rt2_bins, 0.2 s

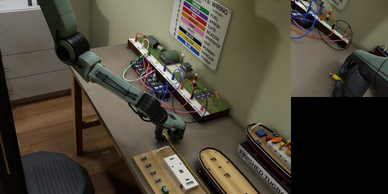R 486 -382 4, 3 1 -100, 100 3 3, 9, tips 22 36 129, 24 77 131, 8 52 89, -13 48 80. Base. Camera -91 -1141 916, 41 69 -60, 89 -44 10

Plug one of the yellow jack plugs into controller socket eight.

0 128 128 122 128 128 128 235 128 128 128 128 128 128 128 128 128 128 128 128 128 128 128
